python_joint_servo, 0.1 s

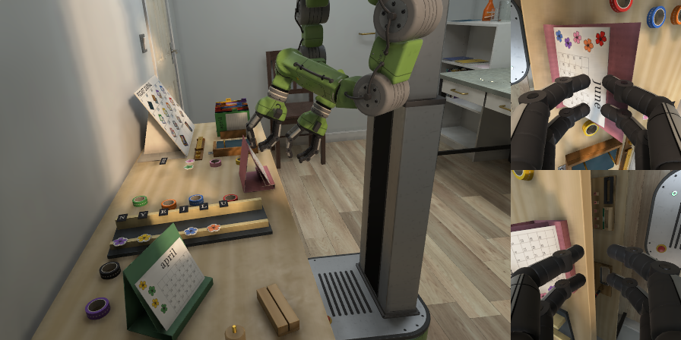R joints -91 -49 30 107 115 109 56, 204 -38 64, 51 0 -86, -86 -1 -51, 24, tips 19 -20 147, 18 20 147, -18 20 147, -18 -20 147. L joints -55 -39 43 100 122 111 20, 327 1 125, 42 3 -90, 90 5 43, 12, tips 19 14 147, 18 -14 147, -18 -14 146, -18 14 146. Torso joints 770. Base. Camera 386 1067 503, -4 -92 -40, -100 7 -7
right.servo_j([-1.593, -0.852, 0.532, 1.866, 2.004, 1.895, 0.986])
right.gripper.move(0.024)
right.move_thumb(0.019, -0.020, 0.147)
right.move_index(0.018, 0.020, 0.147)
right.move_middle(-0.018, 0.020, 0.147)
right.move_ring(-0.018, -0.020, 0.147)
left.servo_j([-0.968, -0.679, 0.756, 1.751, 2.135, 1.941, 0.341])
left.gripper.move(0.012)
left.move_thumb(0.019, 0.014, 0.147)
left.move_index(0.018, -0.014, 0.147)
left.move_middle(-0.018, -0.014, 0.146)
left.move_ring(-0.018, 0.014, 0.146)
torso.move(0.770)
base.move(0.000, 0.000, 0.000)

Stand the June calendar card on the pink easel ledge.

right.gripper.move(0.023)
right.move_middle(-0.018, 0.021, 0.147)
left.servo_j([-0.953, -0.712, 0.817, 1.784, 2.103, 2.021, 0.264])
left.gripper.move(0.035)
left.move_thumb(0.019, 0.028, 0.147)
left.move_index(0.018, -0.028, 0.147)
left.move_middle(-0.018, -0.028, 0.146)
left.move_ring(-0.018, 0.028, 0.146)
